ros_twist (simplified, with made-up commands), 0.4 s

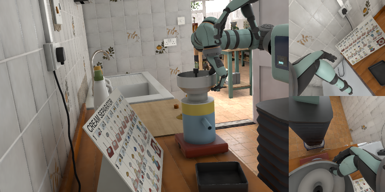R 396 45 261, 28 -45 -85, -46 72 -53, 10, tips 13 27 104, 20 50 105, 5 50 105. L 444 381 450, 0 0 -100, -100 0 0, 81, tips 13 10 103, 18 -89 104, 3 -90 105. Base. Camera 747 1065 502, -9 -97 -23, -99 12 -10

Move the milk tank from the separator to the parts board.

right_twist: {linear: {x: 0.000, y: 0.000, z: 0.000}, angular: {x: 0.00, y: 0.00, z: 0.00}}
right_gripper: {position: 0.004}
right_thumb: {thumb_x: 0.000, thumb_y: -0.007, thumb_z: 0.000}
right_index: {index_x: 0.000, index_y: -0.014, index_z: 0.000}
right_middle: {middle_x: 0.000, middle_y: -0.014, middle_z: 0.000}
left_twist: {linear: {x: 0.000, y: 0.000, z: 0.000}, angular: {x: 0.00, y: 0.00, z: 0.00}}
left_gripper: {position: 0.081}
left_thumb: {thumb_x: 0.000, thumb_y: 0.000, thumb_z: 0.000}
left_index: {index_x: 0.000, index_y: 0.000, index_z: 0.000}
left_middle: {middle_x: 0.000, middle_y: 0.000, middle_z: 0.000}
cmd_vel: {linear: {x: 0.000, y: 0.000}, angular: {z: 0.000}}
